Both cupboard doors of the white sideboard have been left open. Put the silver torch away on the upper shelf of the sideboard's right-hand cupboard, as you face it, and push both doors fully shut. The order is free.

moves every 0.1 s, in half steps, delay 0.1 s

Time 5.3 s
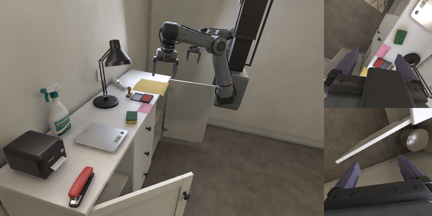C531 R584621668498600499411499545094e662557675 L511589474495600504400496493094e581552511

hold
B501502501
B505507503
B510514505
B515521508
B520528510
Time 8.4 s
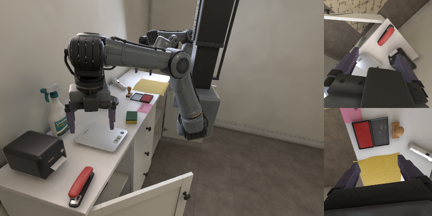C531 R479621562498600499402499521094e553557588 L458589356495600503405496468094e516552410

hold
R489504506499508506500
R476510511499516508496
R465514516498524511500
R458514521498530514495
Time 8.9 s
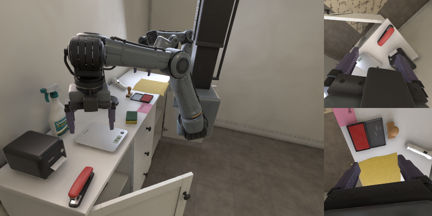C531 R475622563494600499404495529094e553558590 L458589356495600503405496468094e516552410

R458516521496532515500
R460516520496532515500
R463514518498534514500
R466512518497534512496
R468512517496534511500
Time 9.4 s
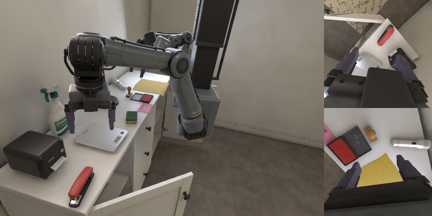C531 R464627569480598500421484560085e549564598 L458589356495600503405496468094e516552410

R469512516497534510500
R471510514497534510500
R472510516496534511497
R474510515494536509500
R475508514496536508500
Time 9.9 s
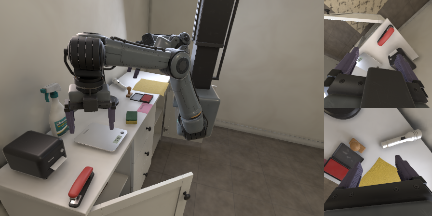C531 R456630573472596504447481583082e545566600 L458589356495600503405496468094e516552410

R477508512496534508500
R478508514494534509496
R480508513494534509500
R481508512496534508500
R481508512496534508500
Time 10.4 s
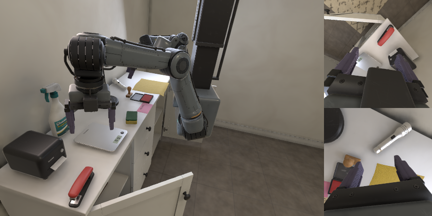C531 R450632576467594509475482595078e542567601 L458589356495600503405496468094e516552410

R481506512494536509497
R483506510494536509500
R483506510494534509500
R483506510494534509500e484504502
R484506509494534509500
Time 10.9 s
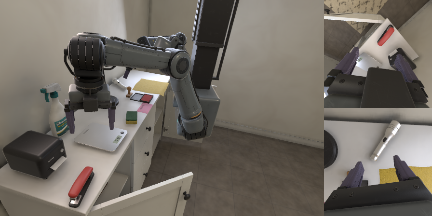C531 R445634580463592516513488598075e538567600 L458589356495600503405496468094e516552410

R484504509494534509500
R487504510494534509500
R487504510494534509500
R487506510494534509500
R486504508493534510500
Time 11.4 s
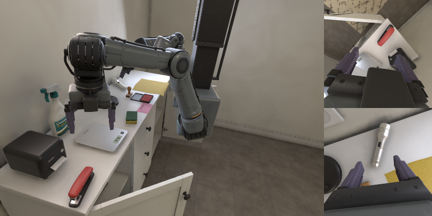C531 R441635582462589524545496589075e533567599 L458589356495600503405496468094e516552410

R489504508494532512500
R490504507497528510500
R492504506496524508500
R494502505496520505500
R495502504498516504500
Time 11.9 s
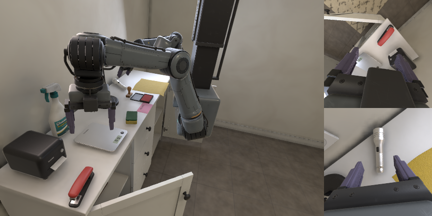C531 R438636584462588529566504575075e530566597 L458589356495600503405496468094e516552410

R497500502498510504500
R498500501498508504500
hold
hold
R493522508503502498497
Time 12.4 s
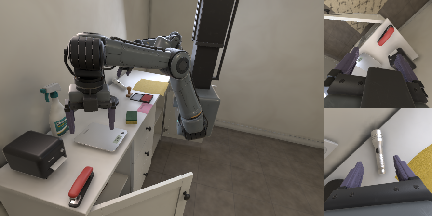C531 R438636585461587531571507570075e530566597 L458589356495600503405496468094e516552410

R486544515505504496500
R485560516503504498500
R486566515503502498486
R488562511
R490552507500500500495
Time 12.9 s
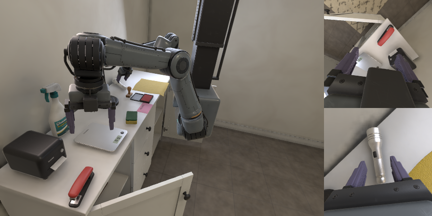C531 R434651588465587535573502568059e521569597 L458589356495600503405496468094e516552410

R494542505
R496534505501500502484
R497526502
R497520502500500500500
R498512501
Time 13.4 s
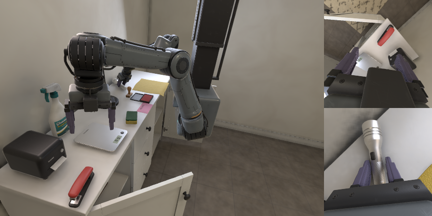C531 R433660589464587535573503568038e518572598 L458589356495600503405496468094e516552410

hold
hold
R500498500500500500462
hold
hold
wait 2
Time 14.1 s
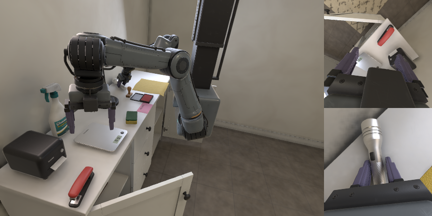C531 R433661590464587535573503568038e517572598 L458589356495600503405496468094e516552410

hold
hold
hold
R500480500
R503458500e518494504
R507444502498500501500e528492507
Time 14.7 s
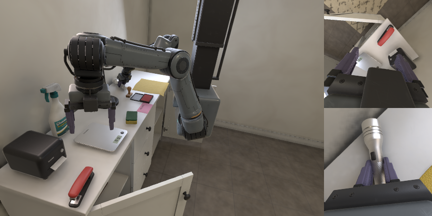C531 R433659589464587535573502568029e518572598 L458589356495600503405496468094e516552410

R510440503496500501500e534488505
R512450503494500502500
R515464504494500502500
R518478504493498500500
R517486502493498500500
